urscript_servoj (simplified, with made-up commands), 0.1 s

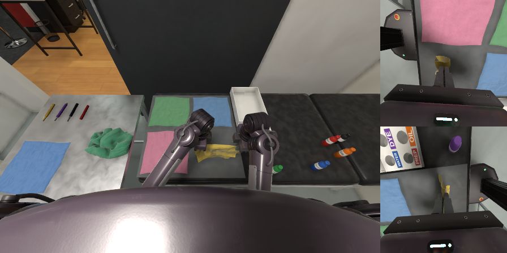R joints -11 -9 7 122 -21 -112 -78, 375 -220 155, 0 0 -100, -100 3 0, 3. L joints 4 -8 -36 103 -12 -111 -44, 380 -38 157, 0 0 -100, 100 -2 0, 2. Torso joints 750. Base. Camera 122 0 748, 52 1 -85, 1 -100 0
right: servoj([-0.1833, -0.1599, 0.1247, 2.1314, -0.3679, -1.9497, -1.3550])
right: rq_move(249)
left: servoj([0.0660, -0.1353, -0.6269, 1.7968, -0.2017, -1.9302, -0.7668])
left: rq_move(251)
set_torso([0.750])
set_base([0.000, 0.000, 0.0000])

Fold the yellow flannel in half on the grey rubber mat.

right: servoj([-0.1771, -0.1591, 0.1181, 2.1651, -0.3359, -1.9898, -1.4008])
right: rq_move(243)
left: servoj([0.0745, -0.1213, -0.6599, 1.8351, -0.1297, -1.9668, -0.7897])
left: rq_move(255)
set_base([0.000, 0.000, 0.0001])
